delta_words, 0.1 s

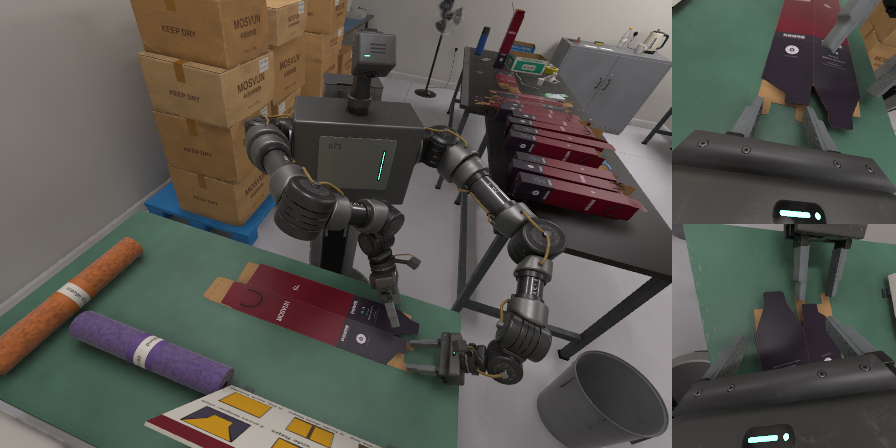R 232 733 465, 36 79 -50, -28 -42 -86, 110. L 270 770 357, -81 53 26, 31 0 95, 56. Base. Camera 786, 6 68 73, 100 -9 0

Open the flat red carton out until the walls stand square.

R left 2 down 8 near 4 tipaway 0 L left 1 down 13 away 1 tipaway 0
